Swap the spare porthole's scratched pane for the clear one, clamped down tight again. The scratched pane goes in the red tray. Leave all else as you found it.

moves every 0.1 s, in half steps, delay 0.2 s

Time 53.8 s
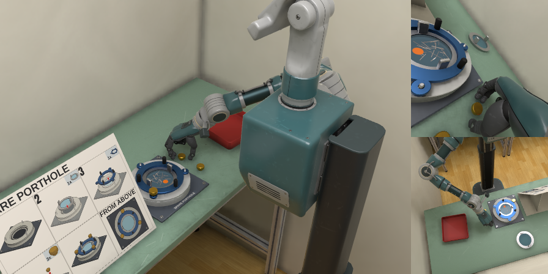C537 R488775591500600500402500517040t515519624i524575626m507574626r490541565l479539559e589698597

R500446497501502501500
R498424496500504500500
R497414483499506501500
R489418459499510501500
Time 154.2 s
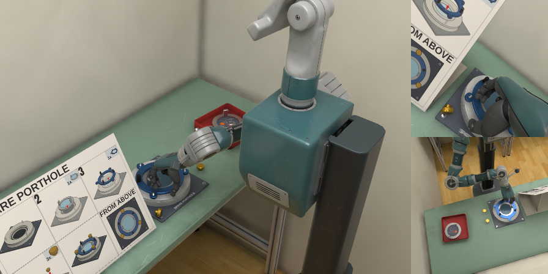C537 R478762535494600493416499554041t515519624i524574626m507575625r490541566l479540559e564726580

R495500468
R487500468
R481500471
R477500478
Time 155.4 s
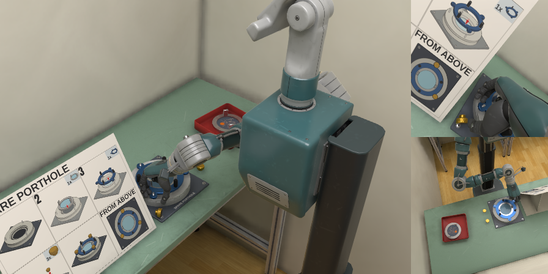C537 R471762529495600493416499554041t515519624i524574626m507575625r490541566l479540559e556728575

R519500524
R522500518
R524500512
R523500502
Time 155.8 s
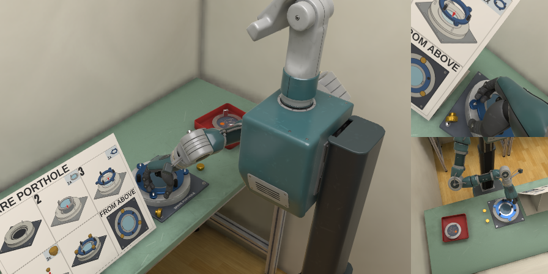C537 R474762535494600493416499554041t515519624i524574626m507575625r490541566l479540559e561727579

R520500494
R515500484e504498501
R509500476
R501500470
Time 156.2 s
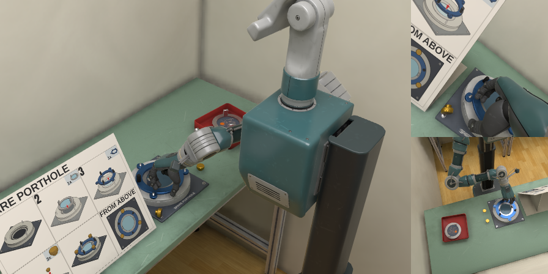C537 R478762536494600493416499554041t515519624i524574626m507575625r490541566l479540559e564727580

R495500468
R487500471
R481500471
R477500478
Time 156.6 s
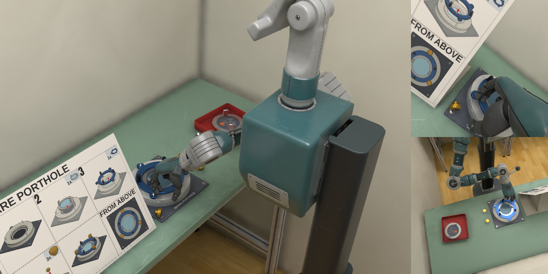C537 R478762530494600493416499554041t515519624i524574626m507575625r490541566l479540559e561729577

R476500485
R477500492
R480500500
R485498510
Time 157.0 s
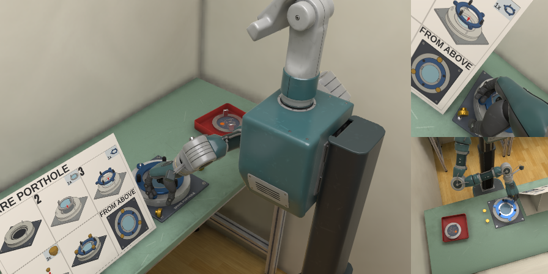C537 R474762526495600493416499554041t515519624i524574626m507575625r490541566l479540559e556730573

R493498519
R502500524
R509500525e519486521
R515500525e523484522
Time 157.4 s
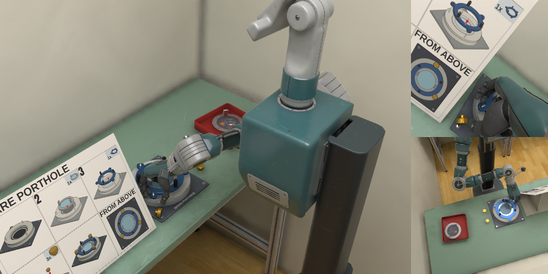C537 R471762529495600493416499554041t515519624i524574626m507575625r490541566l479540559e555729574

R519500524
R522500518
R523500511
R523498502
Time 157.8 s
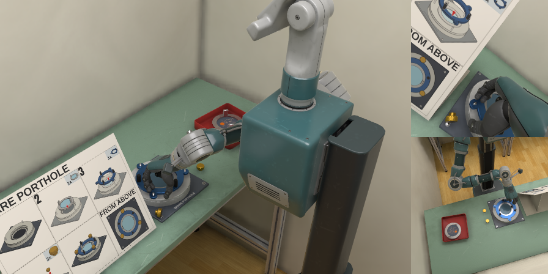C537 R474762535495600493416499554041t515519624i524574626m507575625r490541566l479540559e561726579

R520500494
R515500484
R509500476
R501500470
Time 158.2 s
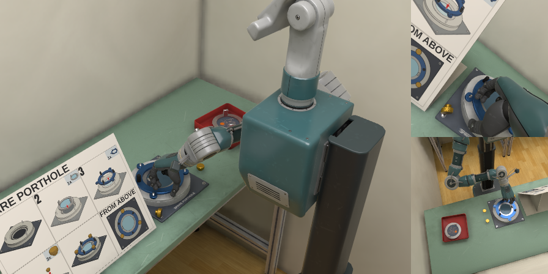C537 R478762536494600493416499554041t515519624i524574626m507575625r490541566l479540559e564726580

R495500468
R488500469
R481500471
R475500476
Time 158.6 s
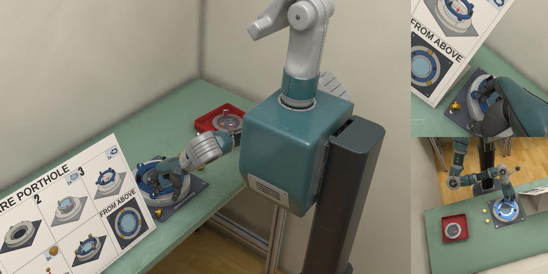C537 R478762530494600493416499554041t515519624i524574626m507575625r490541566l479540559e561729576

R476500485e472500492
R477500495
R480500503
R486498509
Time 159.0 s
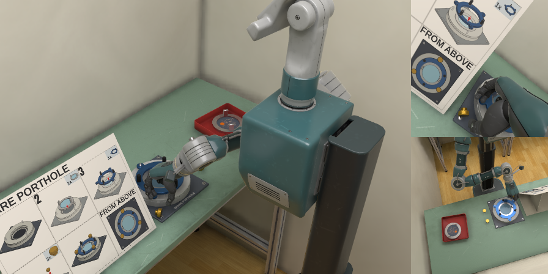C537 R474763526495600493416499554041t515519624i524574626m507575625r490541566l479540559e556730574

R493498516
R500500523
R508500527
R503500525
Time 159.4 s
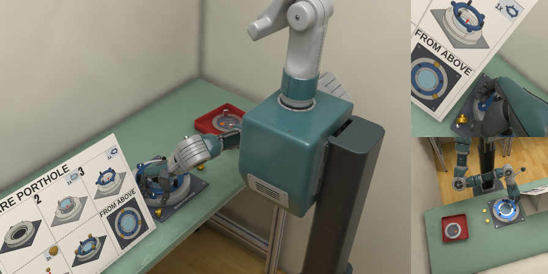C537 R471762528495600493416499554041t515519624i524574626m507575625r490541566l479540559e555729574

R489500520
R482502513
R487500505
hold
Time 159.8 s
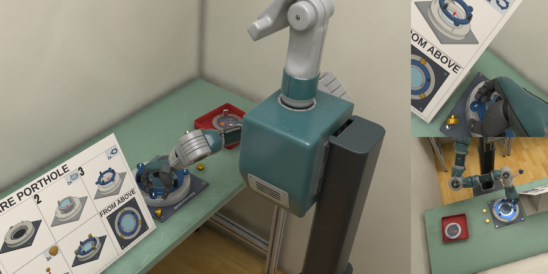C537 R471763534495600493416499554041t515519624i524574626m507575625r490541566l479540559e558728577

R500498497
hold
R500490497
R500472497
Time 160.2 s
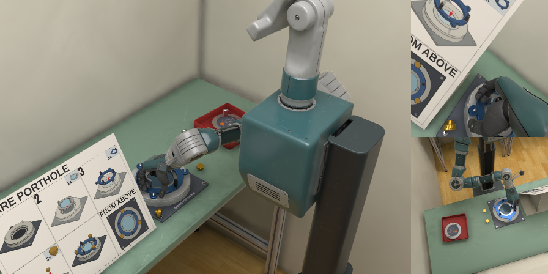C537 R469763535495600493416499554041t515519624i524574626m507575625r490541566l479540559e557727577

R503460491509488503500e490482516
R511464483521468507500e501472525
R519474477533450512500e515470531
R522486474537442513500e523472531
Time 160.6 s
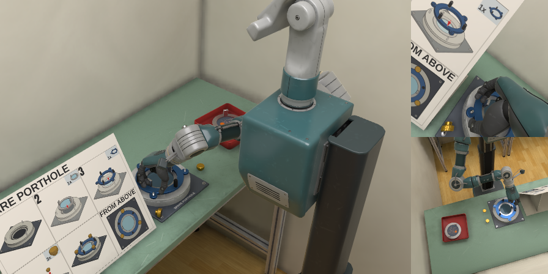C537 R469758535494600495415498552041t515519624i524574626m507575625r490541566l479540559e556726578

R522496474540438513500
R521500476538438512500
R521500476537438513500
R521498476537440513500e529464531
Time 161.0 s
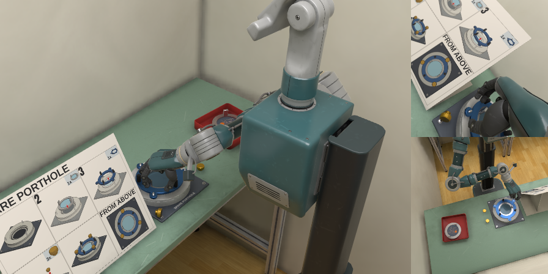C537 R474755531481597518402479507041t515519624i524574626m507575625r490541566l479540559e561719585

R522498477538440515500e526460531
R522500477538440515500
R524502478537438513500
R524500478537438513500
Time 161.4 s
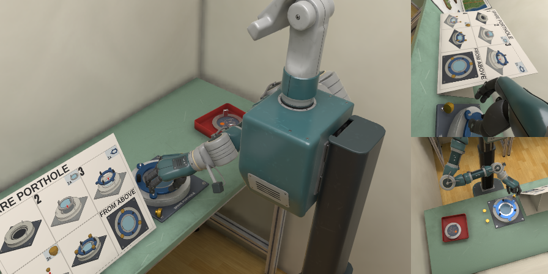C537 R477754527460587530412474459041t515519624i524574626m507575625r490541566l479540559e566712591

R522500480537438513500
R522500480537440513500e506448525
R521500481538440512500
R521500481538442512500
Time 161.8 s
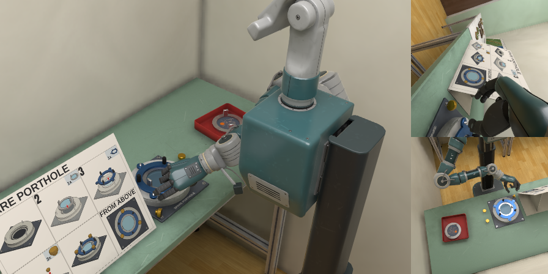C537 R481754523439573529442483421041t515519624i524574626m507575625r490541566l479540559e569703596

R515500487529454511500
R507500493514476505500
hold
hold
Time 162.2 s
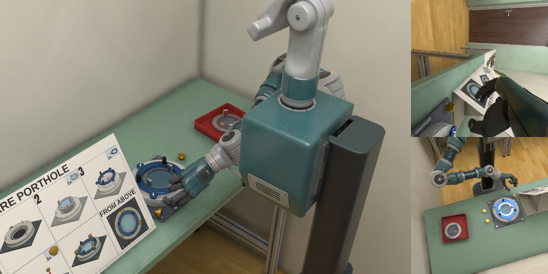C537 R484753520424562521473499404041t515519624i524574626m507575625r490541566l479540559e568695599

hold
Ri500502500m500499500
Rt500493501i498509501m499491497
Rt500482501i495520501m498478480
Rt500474499i495526499m499472461
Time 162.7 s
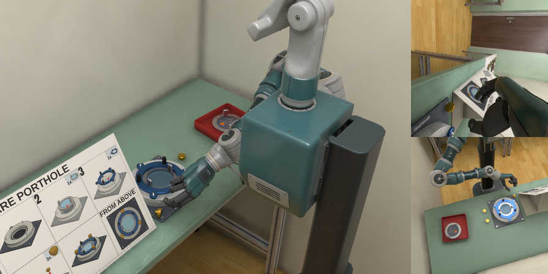C537 R484753520423561519476500403041t515519624i524575626m507574625r490541566l479540559e567694599

Rt500477498i494520497m501481457
Rm501494473
Rm501499490
Rm500500497
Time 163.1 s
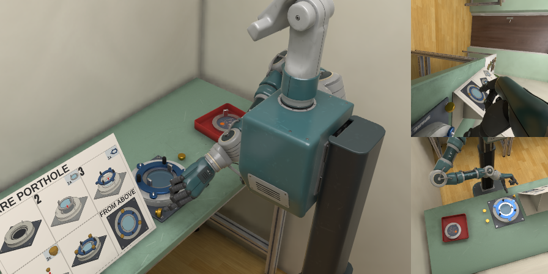C537 R484753520423561519476500403065t515493624i518602625m505544586r490541566l479540559e567694599

Rt500499500
Rt500508501i499495501
Rt500514501i499489501
Rt500515501i499488501
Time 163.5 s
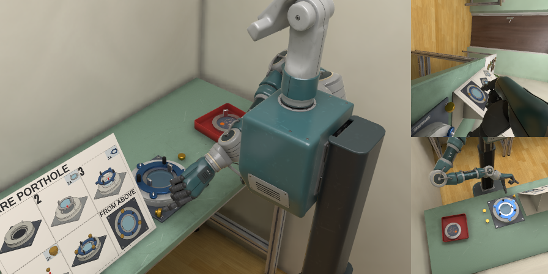C537 R484753520423561519476500403071t515488623i516605624m506544575r490541566l479540559e567694599

Rt500512500i500491499
Rt500513500i500491499
Rt500514500i500489500
Rt500512500i500487500
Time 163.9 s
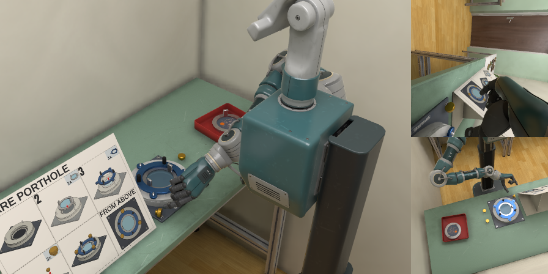C537 R484753520423561519476500403045t515506624i515589625m506544575r490541566l479540559e567694599

Rt500509500i500488500
Rt500499500i500498500m500500499
Rt501505499i501494499m500500498r500500498l500500499
Rt500502500i500496500m501500500r500499500l500500501
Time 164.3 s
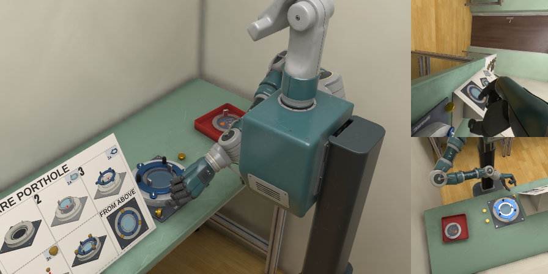C537 R484753520423561519476500403024t515520624i515575625m506544575r490541566l479540559e567694599

Rt500502500i500497500
Rt500507499i500493499m500500499r500500499l500500499
Rt500501500i500499500m499500500r500501500l500499500
R497506497t500505499i500495499m500500499r500500499l501500499
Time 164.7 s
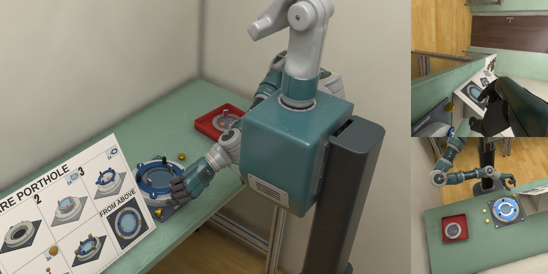C537 R484753520423561519476500403021t515522624i515572625m507544574r490540566l478539560e567694599

R493520499t500497501i500502501m500500501r500500501l501500501
R490532499
R487538502
R487538502t500499500
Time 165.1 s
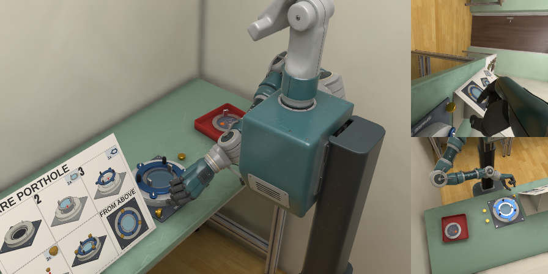C537 R484755520423561519476500403015t515526624i515568625m506544573r490540565l479539559e567695599

R487534502
R490528499
R493522499
R496514499
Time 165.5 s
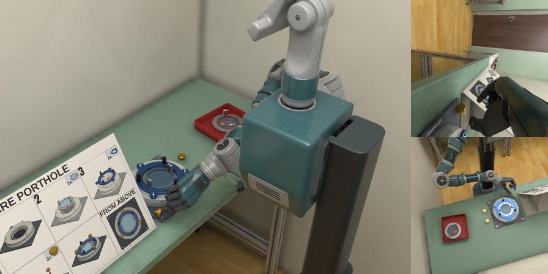C537 R481763521423561519476500403019t515523625i516570626m506544574r490540566l479539560e567700597

hold
hold
hold
R492510500
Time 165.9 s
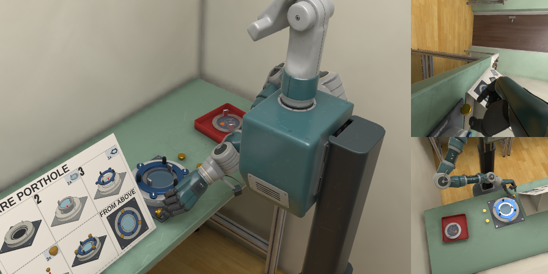C537 R480766521423561519476500403019t515523624i516570626m506544574r490540566l479539560e566703596

R483522503
R480528503500498500500
R482526502
R486520500
R490514499
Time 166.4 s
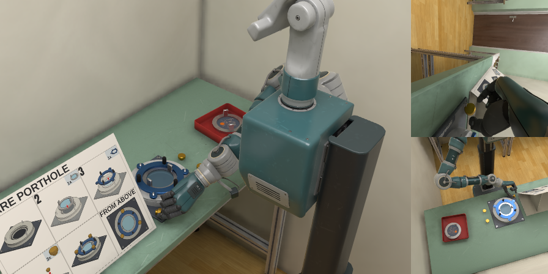C537 R477770522423561518477500403019t515523624i516570626m506544574r490540566l479539560e565705594

R496506499
hold
hold
R500500497t500506500i500495500
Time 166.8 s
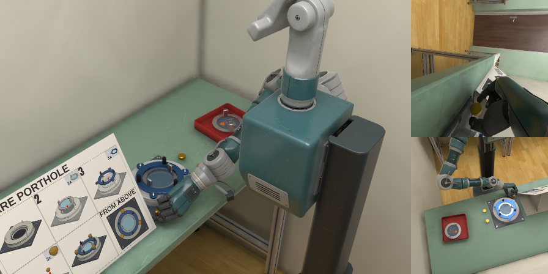C537 R475773522423561518477500403019t515523624i516570626m506544574r490540566l479539560e564707594

hold
Rt500505500i500494500
Rt500505500i500494500
Rt500503499i500496499
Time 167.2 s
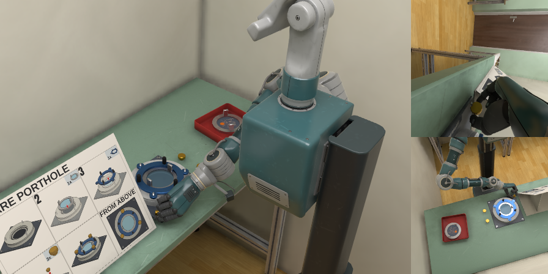C537 R475773522423561518477500403013t515527625i516566626m506544574r490540566l479539560e564707594

Rt501508498i501492498m500500499r500500498l500500498
Rt501513496i501488496m500500497r500500497
Rt501514496i502488496r500500497l501500497
Rt501514496i502486496m500500497r500500497
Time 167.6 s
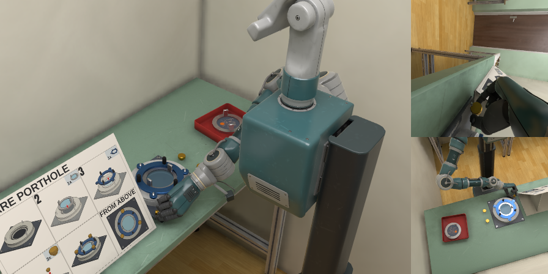C537 R475773522423561518477500403011t515528624i515565626m506544573r490540564l479539558e564707594

Rm500500497r500500497l501500497
Rm500500497r500500497
Rm500500497r500500497l500500498
Rm500500497r500501497l500500498
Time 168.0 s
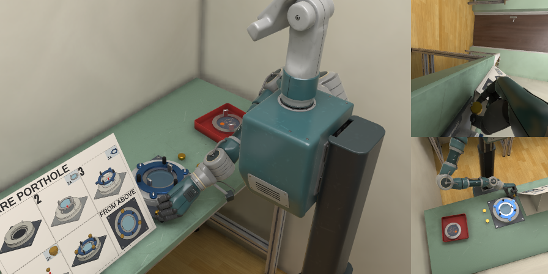C537 R475773522423561518477500403010t515529624i515564626m506544569r490540561l479539555e564707594

R500492497
R500476497m500500497r500501498l500501498e490474510
R500454497e485458516
R500432497e485444522
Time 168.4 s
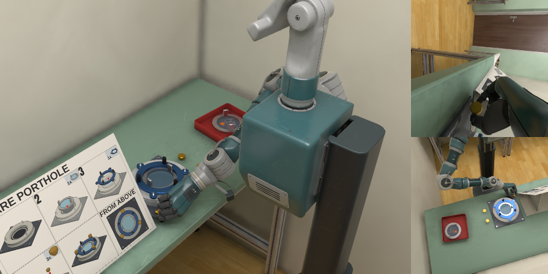C537 R475771522423561518476500403010t515529624i515564626m507544565r490541558l479540553e563705594

R509430505493508496500m500501498r499501499l500501499e508452521
R520440517479520493500
R532462528466532489500
R536480535462536488500
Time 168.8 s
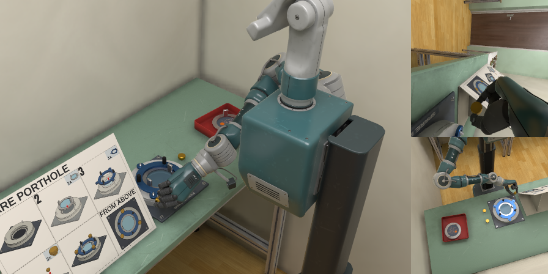C537 R477758524426565519470494405011t515529624i515564626m507545563r490542556l478541551e565696598

R535494536460538490500
R535498536462538491500
R536498535462538491500
R535498536460538490500
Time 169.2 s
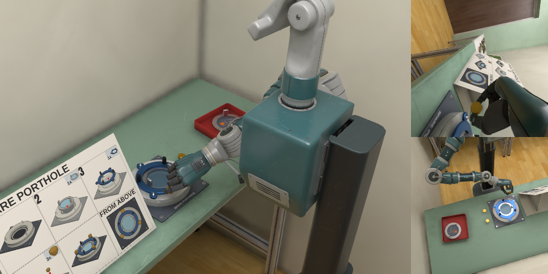C537 R484756531437576518445473421011t515529624i515564626m507545562r490542556l478541551e583700597

R535500536462538488500
R536498537462538488500
R536498537460538490500
R536498537460538490500
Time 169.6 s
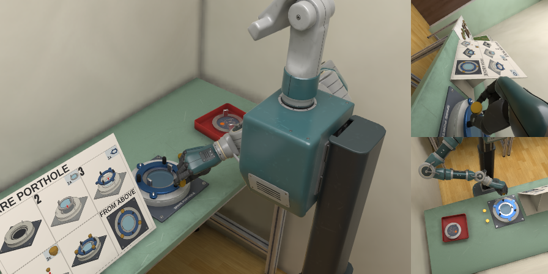C537 R492756539448585511424460448011t515529624i515564626m507545562r490542556l478541551e598700594

R535498536462536491500
R535498536463536489500e548470491
R536498537462538488500t500513497r500501499l500501500e542464493
R535498539460538490500
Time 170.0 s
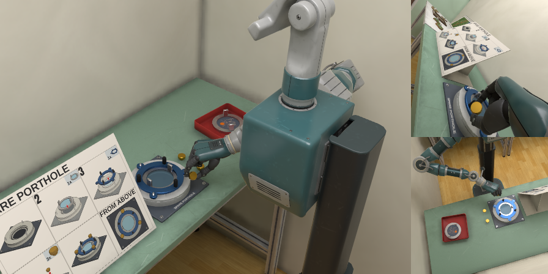C537 R499756547456590499412457482011t515529624i515564626m507545562r490542556l478541551e609696591

R535498539460538490500
R536500537462538488500
R536500537462538488500
R536500537460538490500
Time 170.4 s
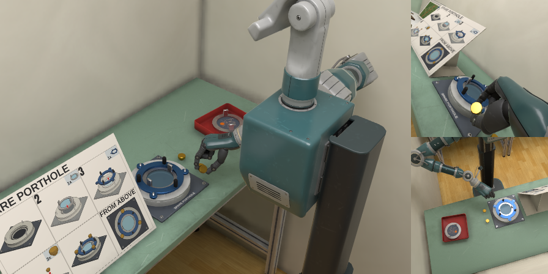C537 R506756554461591486408463514011t515528625i515564625m507545562r490543556l478542551e615691590

R538498539460538490500
R539500537462538488500
R538502536462538488500
R536508537462536488500
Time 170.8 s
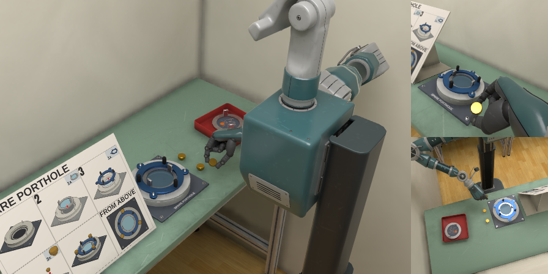C537 R515756563463587469415482550011t514529625i515564625m507545562r490543556l478542551e622680589

R529524531470528491500
R516544515483516495500
R504554501
R500552497
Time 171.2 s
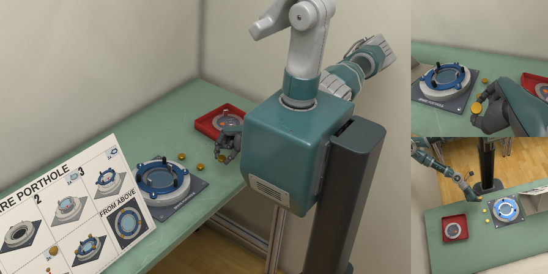C537 R520761569461582458427500568011t514529625i515564625m507545562r490543556l478542551e624676588

R499540499
R500530497
R500518497
hold
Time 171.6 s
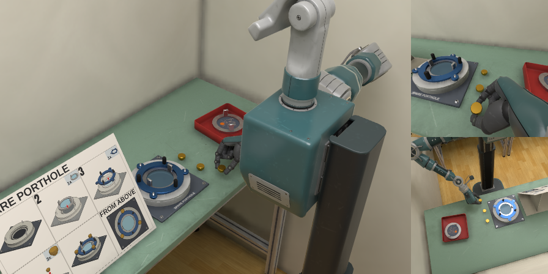C537 R521770569461582458427500568011t514529625i515564625m507545562r490543556l478542551e622683588

hold
hold
R499508499499500501500
R499520501497500503500
R499524501496500504500
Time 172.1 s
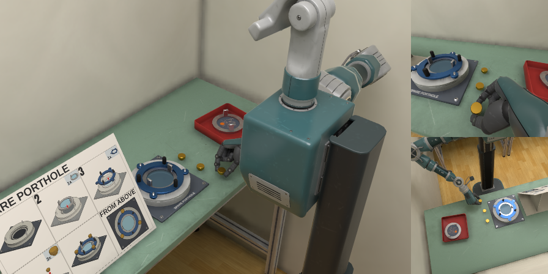C537 R521771569461582458427500568011t514529625i515564625m507545562r490543556l478542551e622684588

R500518500
R500508497t501514496i502487496
hold
R497500497
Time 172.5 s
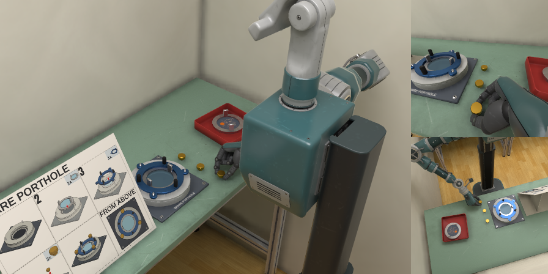C537 R521775569459580456427500568011t515529625i515564625m507545562r490543556l478542551e622687587

hold
Rt501510497i502490497
Rt500504499i500497499
Rt500499500i500501500
Rt500499500i500501500
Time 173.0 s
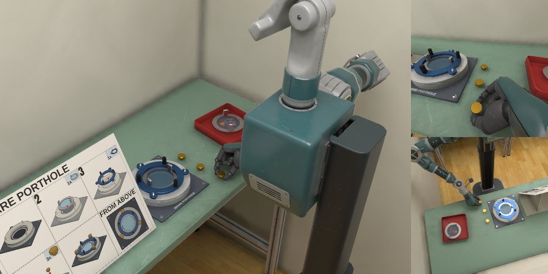C537 R521775569459580456427500568012t515528624i515565625m507545562r490543556l478542551e622687587

Rt500498500i500501500
Rt500497500i500501500
Rt500494500i500505500m500499502r500499501l500499501
Rt500488500i500510500m500499506r500499502l500500503
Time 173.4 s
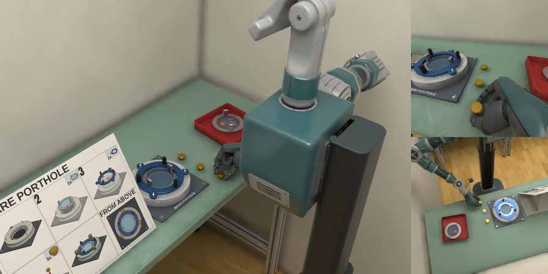C537 R521775569459580456427500568014t515527624i515567626m507545562r490543556l478542551e622687587

Rt499488500i500508500m500498507r500498506l500499504
Rt499490500m500499507r500499504l501498506
Rt499494500m500500506l501498504
Rr500498503l501500502
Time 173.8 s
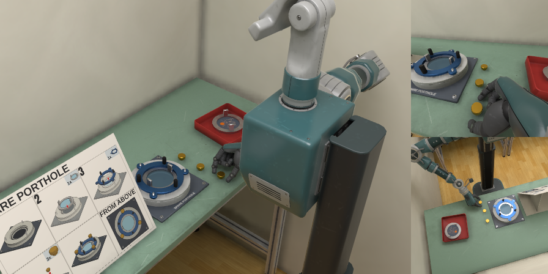C537 R520775569459580456427500568030t515515624i515576626m507543570r490541561l478541556e622688587

Rt500499500l500500502
Rr500499503
Rt500501500
Rt499502500r500501501l501499501
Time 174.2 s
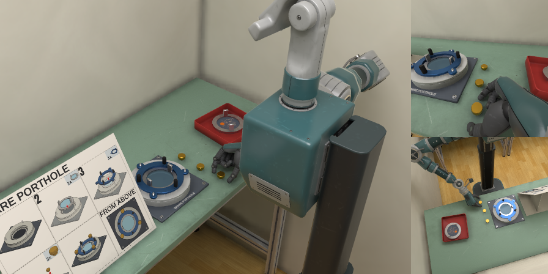C537 R521775569459580456427500568032t515513624i515576626m507543574r490539564l478540559e622688587

R497496497t499503500r500501501
R497480497503498500500t499503500r500501501
R497464497508494497500t500503500
R496462496521482490500
R493470493532472484500
R491474492539464479500
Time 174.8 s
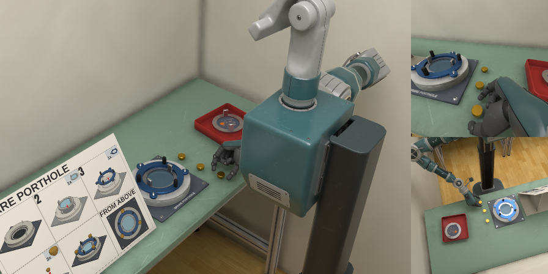C537 R520771569462583458425499566029t515516624i515576626m507543574r490540566l479539560e622683588

R493476490546458475500
R495476487550452473500
R494478486552450472500
R497482489543458475500e473506513
